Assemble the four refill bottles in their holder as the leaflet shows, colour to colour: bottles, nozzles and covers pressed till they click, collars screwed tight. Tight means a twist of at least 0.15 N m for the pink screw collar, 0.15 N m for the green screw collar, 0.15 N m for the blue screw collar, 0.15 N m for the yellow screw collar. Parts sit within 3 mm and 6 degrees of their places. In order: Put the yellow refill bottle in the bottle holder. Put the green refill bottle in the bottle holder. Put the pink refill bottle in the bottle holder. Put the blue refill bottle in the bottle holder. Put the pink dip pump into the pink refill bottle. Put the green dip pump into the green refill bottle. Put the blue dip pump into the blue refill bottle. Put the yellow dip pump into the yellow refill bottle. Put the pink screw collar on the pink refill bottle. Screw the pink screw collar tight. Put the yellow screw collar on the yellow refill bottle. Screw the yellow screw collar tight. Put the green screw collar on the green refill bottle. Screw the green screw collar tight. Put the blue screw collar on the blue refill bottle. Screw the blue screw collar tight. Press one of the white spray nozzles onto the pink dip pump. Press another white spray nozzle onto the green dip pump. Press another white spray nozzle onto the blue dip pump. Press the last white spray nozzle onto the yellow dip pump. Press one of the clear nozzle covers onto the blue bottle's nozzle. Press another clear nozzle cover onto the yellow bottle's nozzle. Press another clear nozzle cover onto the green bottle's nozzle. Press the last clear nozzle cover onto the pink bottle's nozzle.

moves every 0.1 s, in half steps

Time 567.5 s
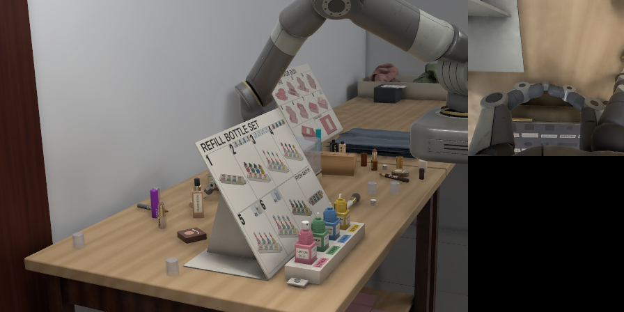C513 R507632675499600501412498547007t500484659i530624657m500513661r470623658e551500613

Rt500503497i500495505m500493495r500498502
Rt500505495i500493506m500490493r500493506
Rt500505496i500493506r500491507
Rt500507496i500492506m500490495r500491507
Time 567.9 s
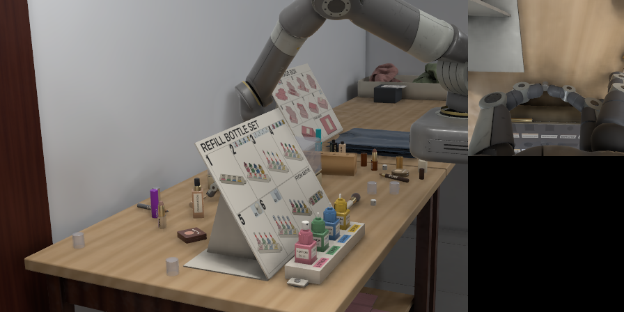C513 R507632675499600501412499547007t500483658i530618663m500513660r470615665e551500613

Ri500492506r500493505
Ri500492506r500493505
Ri500492505r500494504
R500496500i500492505r500495503
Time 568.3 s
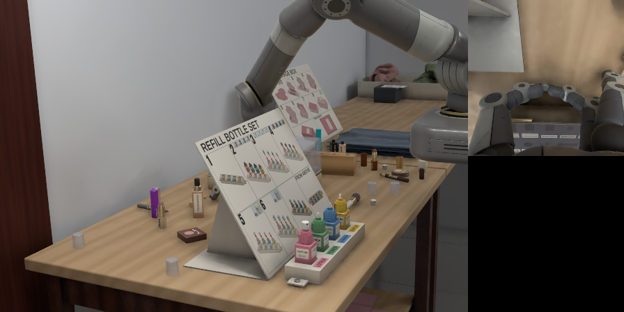C513 R507632675499600501412499547007t500483658i530609669m500513660r470608670e551500613

R498478501
R493454501i500494503r500498501
R486426501r500497502
R480406501i500496502r500497502e529462491
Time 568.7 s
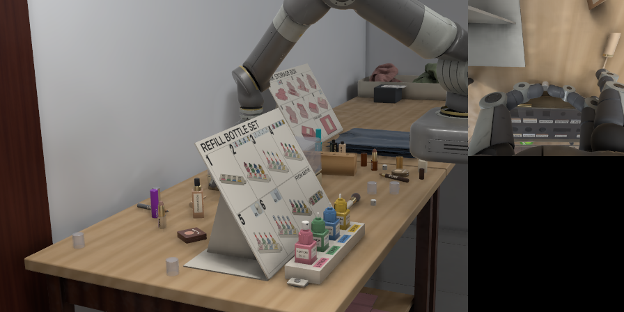C513 R504620676498600501412498547007t500483658i530600674m500513660r470604673e555494613

R478398502i500496502e531464493
R478398502499496498500i500496502r500499500e530464499
R485396497499484498500
R491398489502472499500
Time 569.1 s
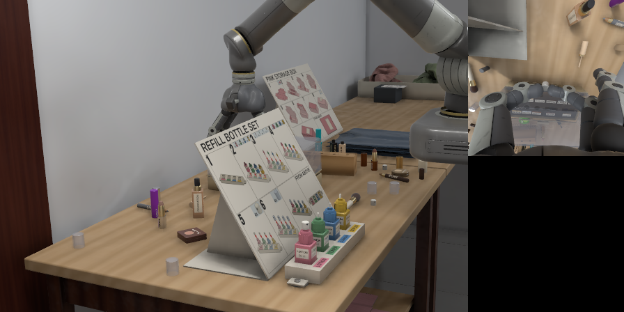C513 R500597675498600500408498539007t500483658i530597676m500513660r470602673e563485612

R496400473502460499500i500498501r500497501
R497406458499452498500
R498414444499448498500r500496502e557452500
R502424433500444497500r500496502e557458494
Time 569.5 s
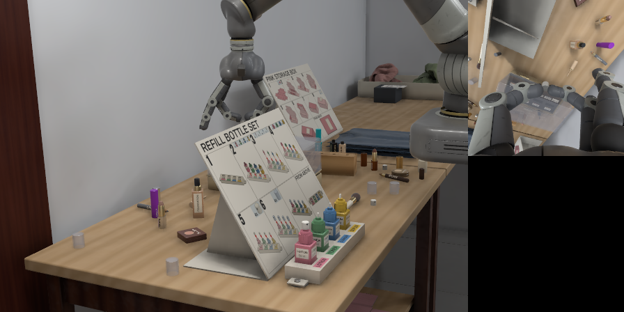C513 R500578667498600500400498508007t500483658i530596676m500513660r470599675e576473613

R505434421502440499500e560460497
R507442414499438498500e560462500
R513450409499438498500
R516458406499440498500
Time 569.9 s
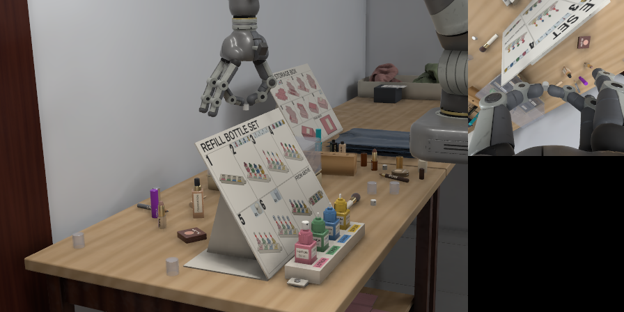C513 R502564646498600500410498456007t500483658i530595676m500513660r470596676e590464613

R521468403499442498500
R524474403500442500500
R528482402502442499500
R532488401500444497500e538488499
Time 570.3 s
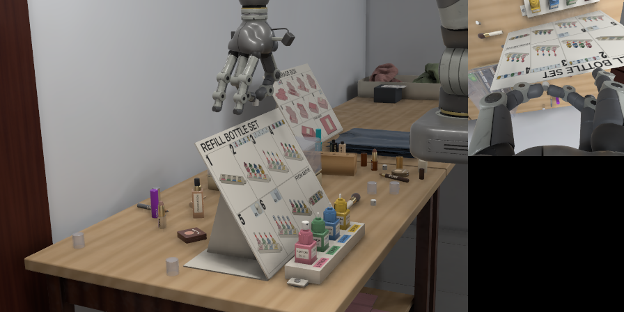C513 R508559624499600500439499421007t500483658i530595676m500513660r470596676e601458616

R535494401499446498500e536490499
R539500403499448498500
R542506406499450498500
R543514408500450500500
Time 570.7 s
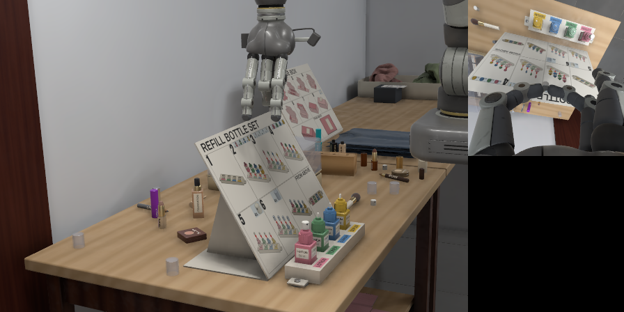C513 R517559602500600499475499403007t500483658i530595676m500513660r470596676e608456616

R547522409500452500500
R550528412499454498500
R550538420499456498500
R548548427498458501500e509502480
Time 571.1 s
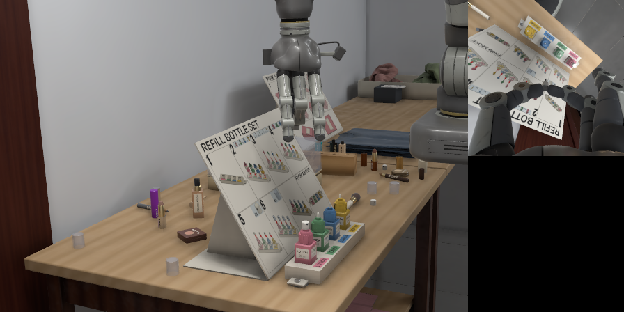C513 R528567583500600500511499401007t500483658i530595676m500513660r470596676e612456615

R546562433498462501500
R541574443499466498500
R528588464499470498500
R513596481498478501500
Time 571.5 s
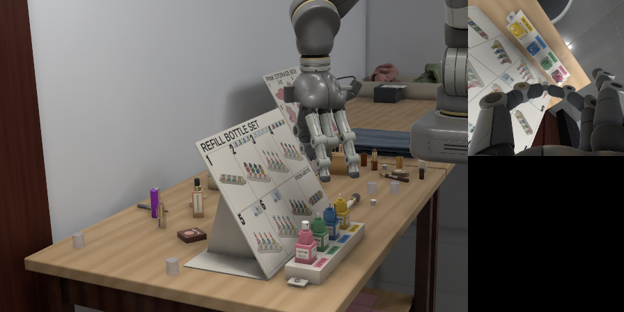C513 R536585572501600500536499407007t500483658i530595676m500513660r470596676e610458607

R506592492498490501500
R502584499e470526460
R500568503e475524466
R500548503e479518478
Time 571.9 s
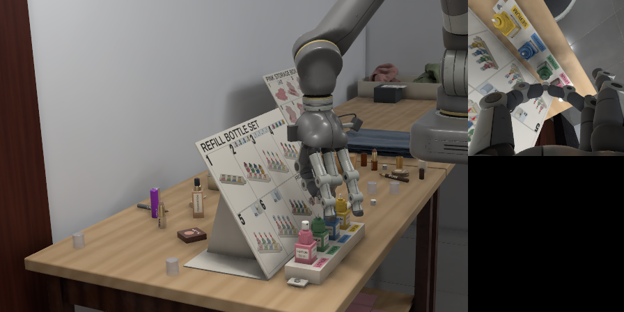C513 R536602572501600500538499408007t500483658i530595676m500513660r470596676e603464598

R500524503e488508492
Re496502498
hold
R500500500
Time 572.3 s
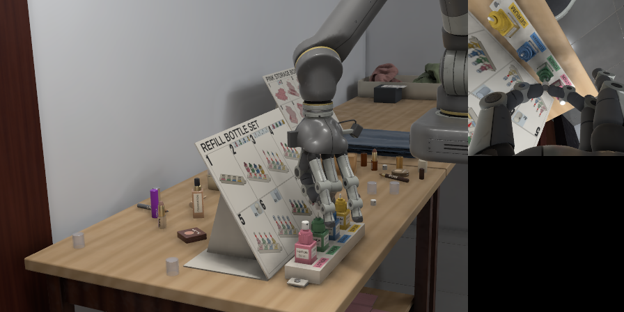C513 R536604572500600499538499407007t500483658i530595676m500513660r470596676e602465597

hold
R500502500
R501504502
R501506502
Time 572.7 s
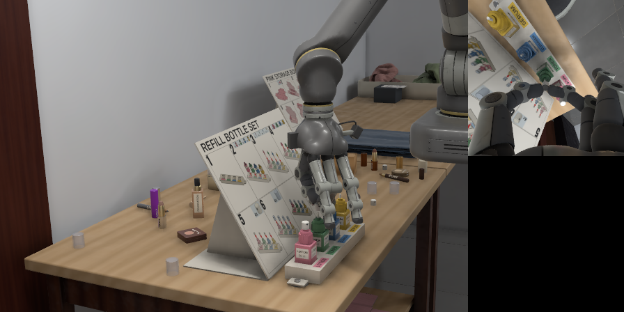C513 R536605572500600499538499407007t500483658i530595676m500513660r470596676e601465596

R500508500
R500508500
R500506500
R498506501
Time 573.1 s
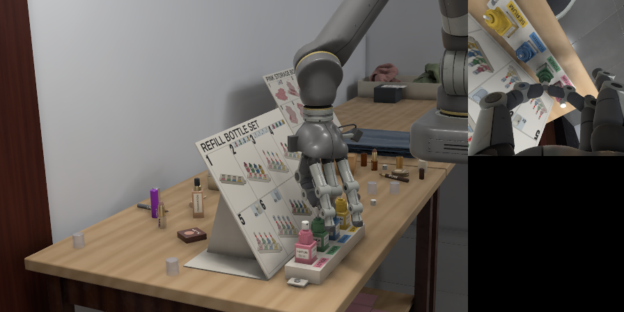C513 R536606572500600499538499407007t500483658i530595676m500513660r470596676e601466596

hold
R501504502
hold
hold
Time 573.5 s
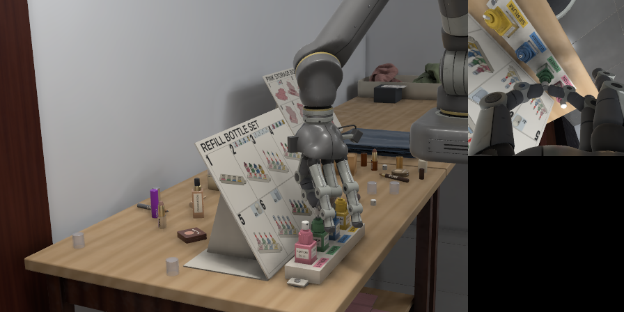C513 R536606572500600499538499407007t500483658i530595676m500513660r470596676e600466596

R500502500
Rt500508496m500488494r500499500
Rt500509495m500487493
Rm500486493
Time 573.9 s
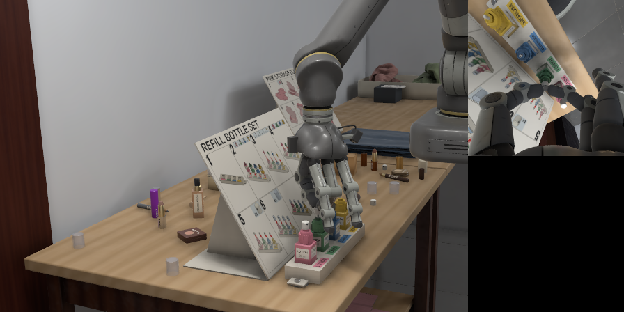C513 R536606572500600499538499407007t500483658i530595676m500513660r470595676e600466596

R500506500
R500508500
R501508502
R503510500
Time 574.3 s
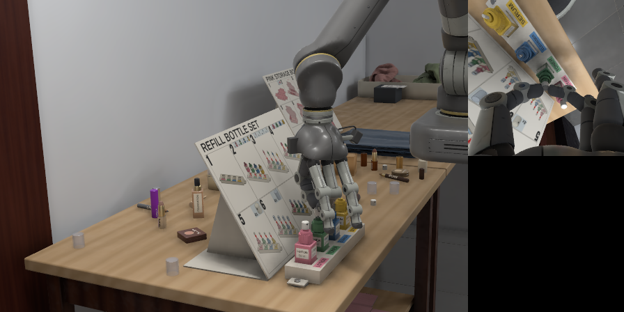C513 R536607572500600499538499407007t500483658i530595676m500513660r470595676e600466595

hold
hold
R500508500t500511494i500501499m500483490r500501499
R500510500t500516490i500502498m500474483r500503499
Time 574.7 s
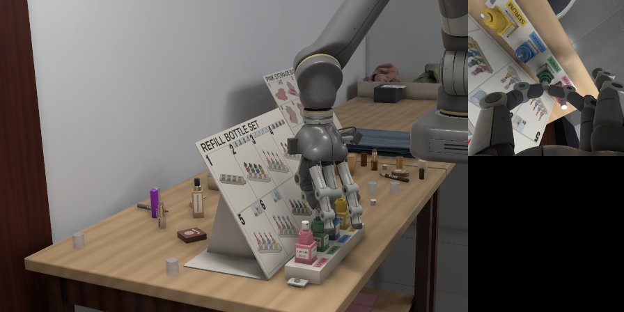C513 R536607572500600499538499407007t500483658i530595676m500513660r470595676e600466595

R500514500t500519488i500501499m500470479r500502499
R502518499t500519487r500500501
R503520500i500499501m500470479r500498501
R503524500
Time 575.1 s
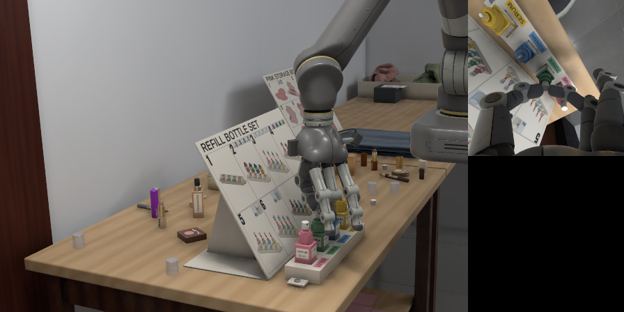C513 R536609572500600499538499407007t500483658i530596676m500514660r470596676e599467595

R500524500
R502524499
hold
hold
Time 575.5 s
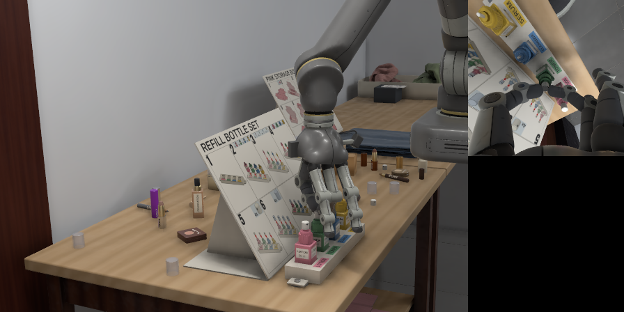C513 R536609572499600499538499407007t500483657i530595676m500513659r470595676e599467595

R500512500t500515492i500499500m500476486
R500504500t500505497i500499500m500491496
R500502500t500499500i500501500m500501500
Rt500498500i500501500m500502500
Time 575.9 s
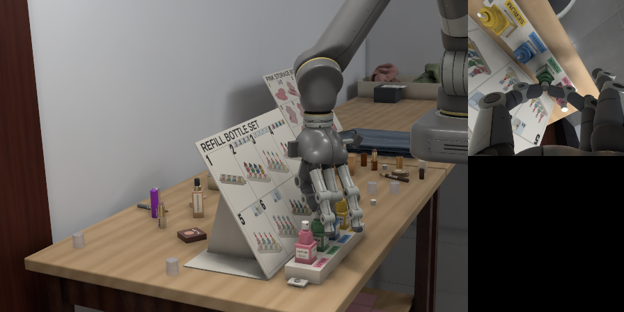C513 R536609572500600499538499407008t500482657i530596676m500513659r470595676e599467595

R500502500t500496500m500504500
Rt500495500m500505500
Ri500514492m500506501r500515492
Ri500520488r500519489
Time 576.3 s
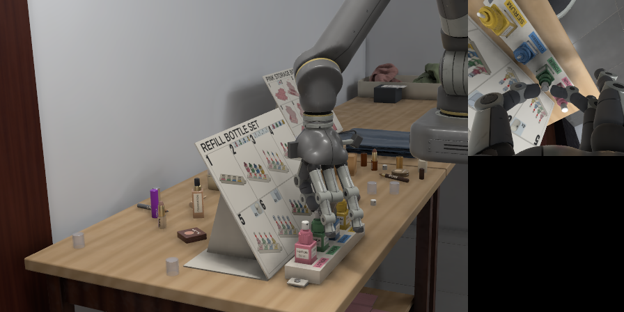C513 R536609572500600499538499407018t500478657i530603672m500519659r470603673e599467595

R500492500t500499501i500522486m500503501r500522486
R500470500i500515489r500515489
R500444500i500509492r500511492e528480521
R501420502i500505495r500506495e538472531
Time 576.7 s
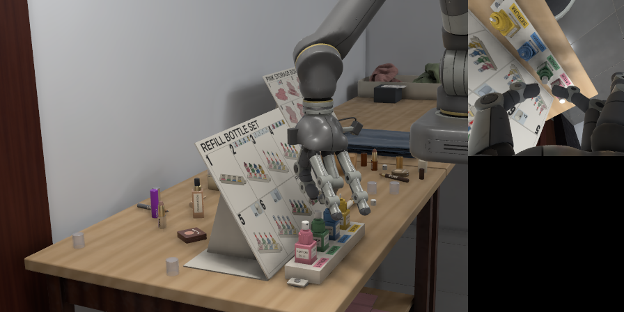C513 R536600572500600499538499407020t500477658i530621659m500521660r470622659e602464598

R498406507500506500500i500504497r500504497e540468542
R492404525502520499500e537470548
R487414544502534499500e528476547
R478428562502538499500e520480546
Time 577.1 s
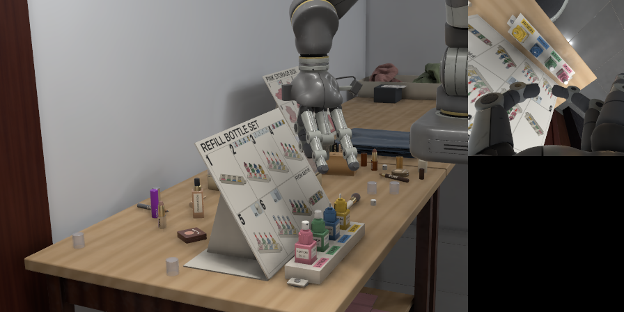C513 R534580579500600499521499402020t500477658i530625657m500521660r470625657e611457608

R475440577500540497500e514484543
R476452587499540498500
R477460592502538499500
R479464595503538500500
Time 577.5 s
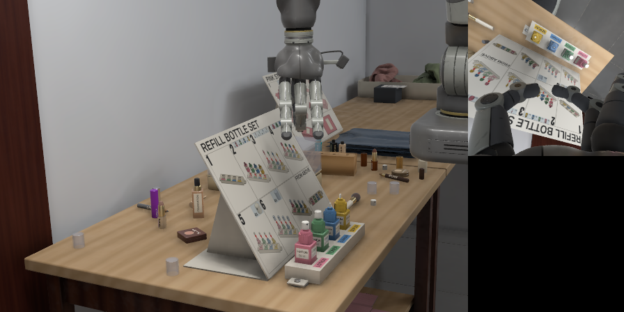C513 R529569598500600498491498400020t500477658i530625657m500521660r470625657e613454618

R481468596502538499500
R485474598502538499500
R486478600502540499500
R490480599502540499500
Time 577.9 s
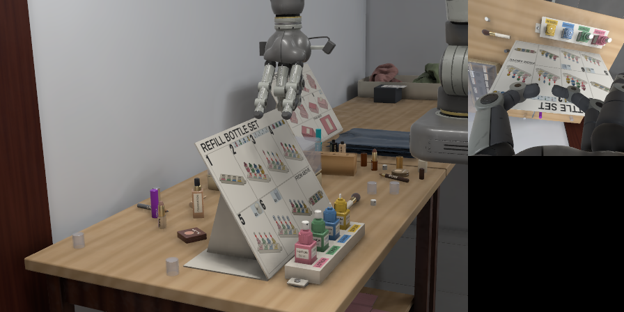C513 R526564617500600498465498406020t500477658i530625657m500521660r470625657e615453626

R494480600501542502500
R500482601501542502500
R503486601502542499500e503498513
R507488600502542499500e499500508
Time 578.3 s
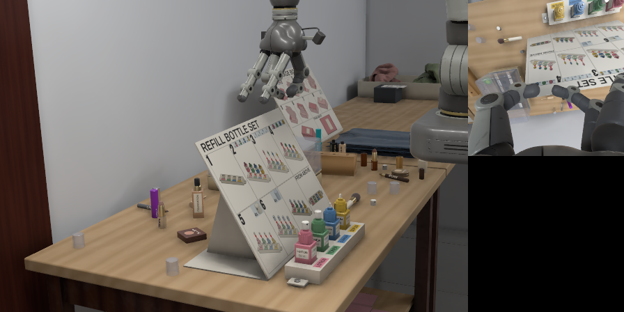C513 R525560640499600498436498423020t500477658i530625657m500521660r470625657e616452631

R512490599502544499500
R517492600502546499500
R521494602501546502500
R526496598501546502500
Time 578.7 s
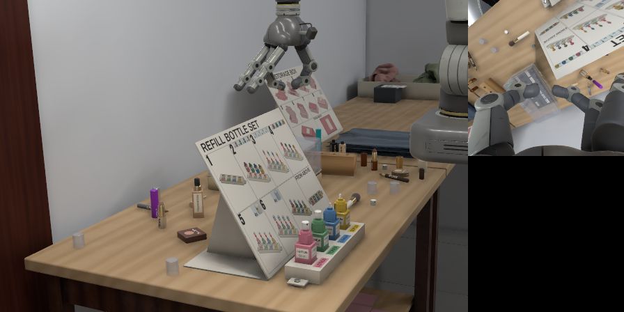C513 R530558665499600499411498454020t500477658i530625657m500521660r470625657e616452634

R533498597502546499500
R538500593502548499500
R542502592502548499500e495500504
R547504591502548499500e492502499
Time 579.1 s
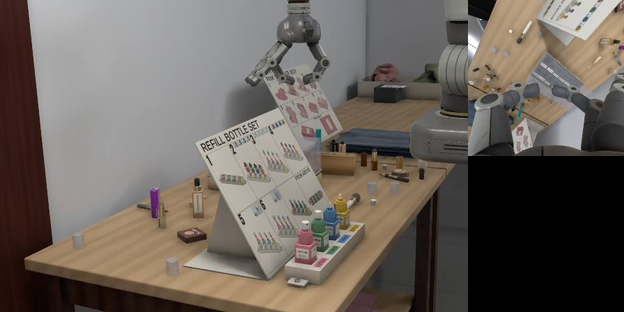C513 R539558687499600499400499490020t500477658i530625657m500521660r470625657e616452637

R550506586500550500500e490502500
R554508585500550500500e487502500
R560510583502550499500e482502500
R563512580502550499500e476504499
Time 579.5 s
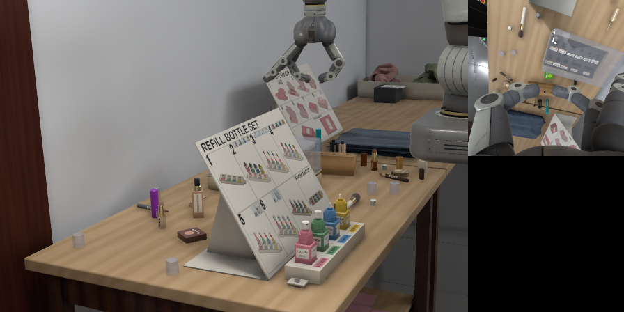C513 R552560705499600499404499529020t500477658i530625657m500521660r470625657e613452637

R565514576503550500500e472506500
R568516573502550499500
R571518571502550499500
R573522567502550499500
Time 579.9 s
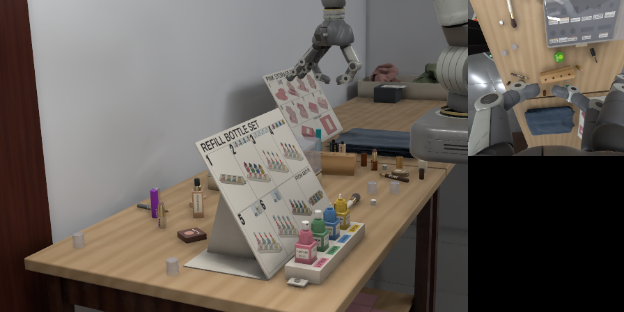C513 R565563720499600500420499560020t500477658i530625657m500521660r470625657e605454638

R575524563500550500500
R578526560502552499500
R580530559502552499500e450522531
R579532555503552500500e449526539
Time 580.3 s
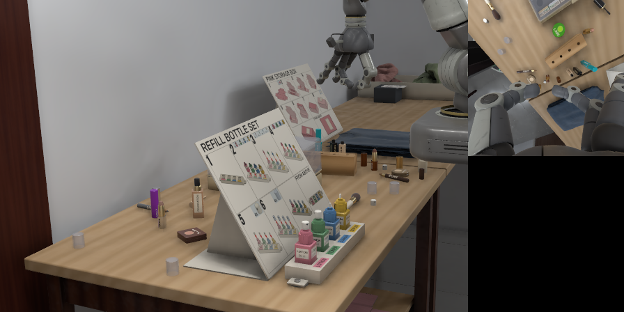C513 R585571735499600500455500589020t500477658i530625657m500521660r470625657e594458645

R579536552503552500500e453528547
R579544549502554499500
R574552546502556499500
R569562539502556499500
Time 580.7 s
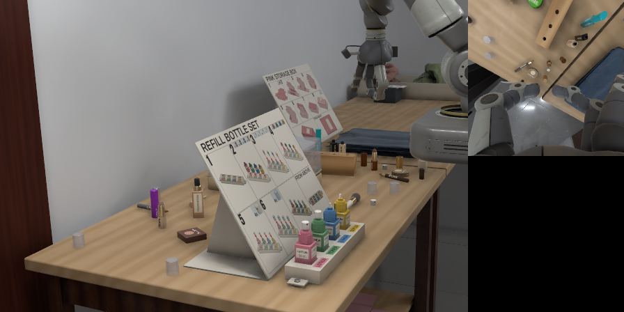C513 R600580744500600500491500600020t500477658i530625657m500521660r470625657e583466657

R558572530503556500500
R536584519503548500500e454554561
R518592509502534499500e456556554
R505590503502516499500e470548545
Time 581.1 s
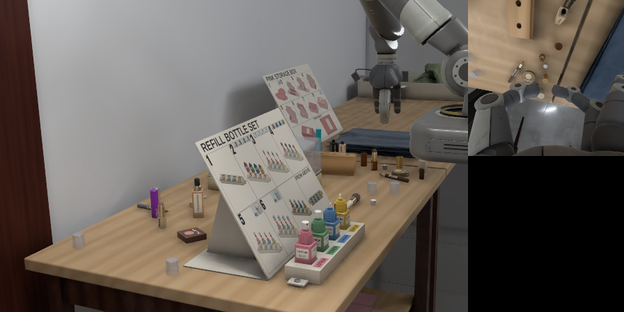C513 R609598749501600500527500596020t500477658i530625657m500521660r470625657e574478672

R500578500e482538535
R499562498e488528526
R496544498e491518518
R496520498e496508508
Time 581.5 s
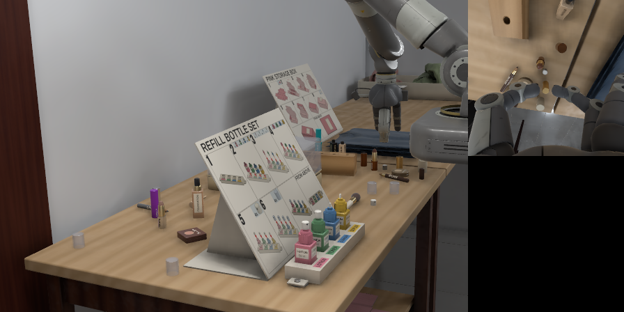C513 R609613749501600501529499596020t500477658i530625657m500521660r470625657e571485679

R499504498501500502500
hold
hold
R500508500
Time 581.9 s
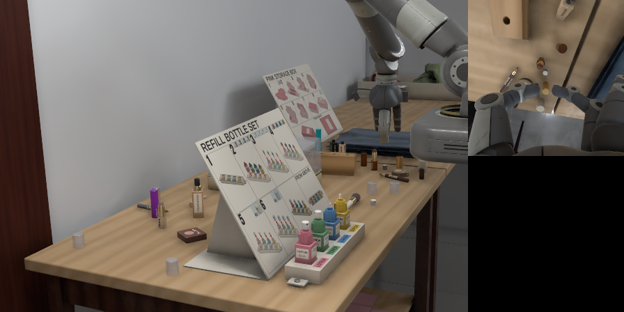C513 R609613749500600501529499596020t500477658i530625657m500521660r470625657e571485679

R503520500
R503538500
R500552500
R500546500
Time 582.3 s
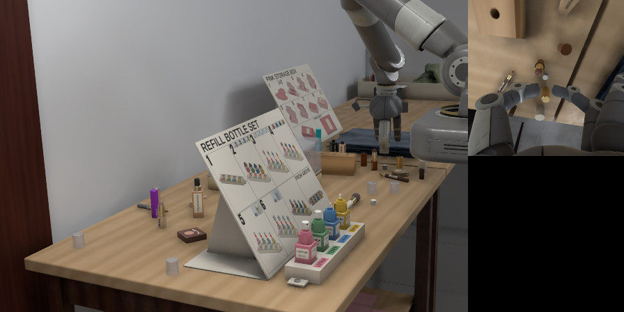C513 R609622749500600501529499596020t500477658i530625657m500521660r470625657e570489684

R500532500
R502514499
R502504499
R500500500
hold
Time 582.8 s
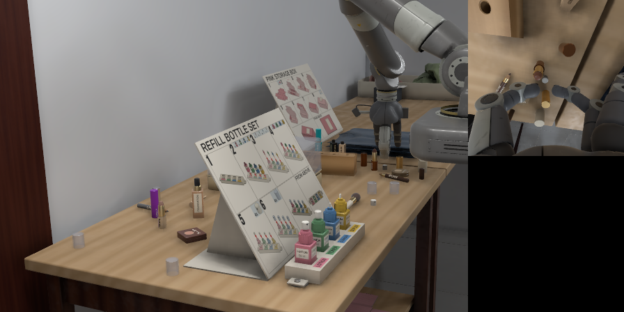C513 R610625749500600501529499596020t500477658i530625657m500521660r470625657e570491686

hold
R500510500
R500520500t500501500m500499500e491518508
R500526500
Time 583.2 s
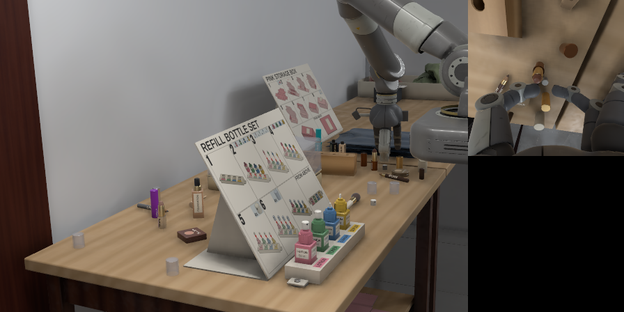C513 R610628749500600501529499596020t500477658i530625657m500520660r470625657e569493687

R500526500m500499500
R502520499t500502499i500499501m500497499r500499501
R500512500t500500499i500500499m500499500r500500499
Rt500502499i500499501m500497499r500499501
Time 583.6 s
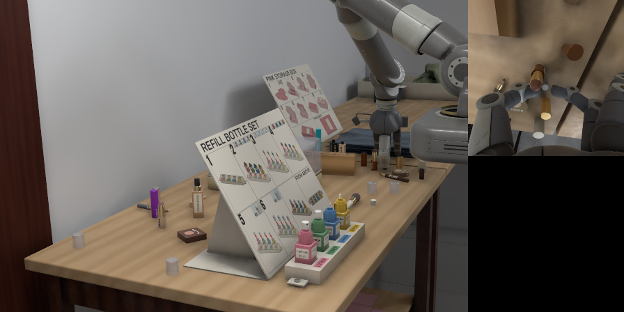C513 R610632749500600501529499596017t500478657i530623659m500518660r470623659e568496689

Rt500499500i500501499m500500501r500501499
Rt500502500i500501499m500497499r500501499
Rt500503501i500502498m500498501r500502498
Rt500505500m500495500
Rt500505500i500503497
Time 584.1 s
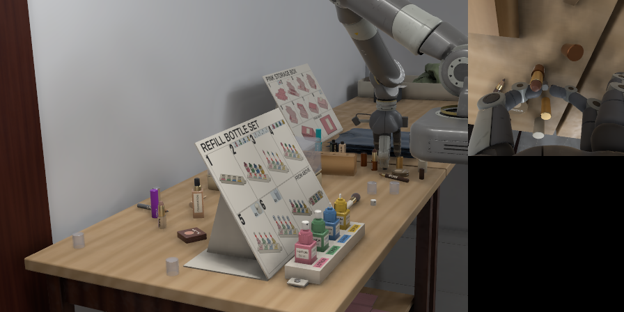C513 R610632749500600501529499596011t500481658i530621660m500515660r470622660e568496689

Rt500504500m500495500
Rt500504500m500495500
Rt500500499m500498498
Rt500502498i500501499m500494496r500500499
